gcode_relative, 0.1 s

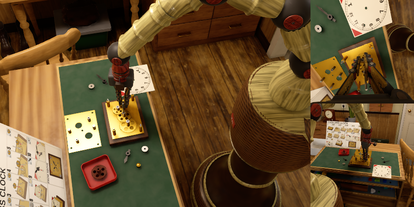R 653 -74 89, 0 2 -100, -100 9 0, 11. Base. Camera 557 718 1220, -3 -57 -82, -100 1 3

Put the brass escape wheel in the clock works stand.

G91 G1 X-1.0 Y0.1 Z1.3 A0.0 B0.0 C0.0 S0.3
